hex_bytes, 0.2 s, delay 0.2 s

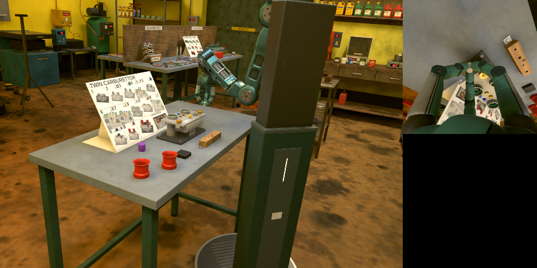R 47 407 1560, 1 100 1, -15 1 -99, 8, tips 0 -12 152, 10 6 153, -11 6 152. Base. Camera 545, 2 35 94, 100 -7 0

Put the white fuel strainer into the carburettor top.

7469607CD80581563AFFF800800800800800800800800800800800800
